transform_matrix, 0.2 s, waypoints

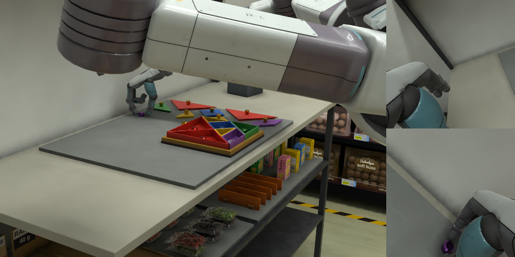R 766 -744 33, 0 0 -100, 99 -12 0, 14, tips 21 34 153, 23 82 154, 8 54 93. L 597 -63 325, 0 0 -100, -100 0 0, 119, tips 22 14 152, 30 -130 154, 6 -130 154. Camera 280 1070 549, 15 -94 -30, -99 -17 2
right matrix: 0.124 0.992 0.005 0.766 0.992 -0.124 -0.002 -0.744 -0.002 0.005 -1.000 0.033; gripper: 0.014; thumb: 0.021 0.034 0.153; index: 0.023 0.082 0.154; middle: 0.008 0.054 0.093
left matrix: 0.000 -1.000 -0.005 0.597 -1.000 0.000 -0.001 -0.063 0.001 0.005 -1.000 0.325; gripper: 0.119; thumb: 0.022 0.014 0.152; index: 0.030 -0.130 0.154; middle: 0.006 -0.130 0.154

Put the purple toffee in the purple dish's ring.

right matrix: 0.124 0.992 0.004 0.765 0.992 -0.124 -0.002 -0.744 -0.001 0.004 -1.000 0.032; gripper: 0.009; thumb: 0.021 0.037 0.153; index: 0.023 0.080 0.154
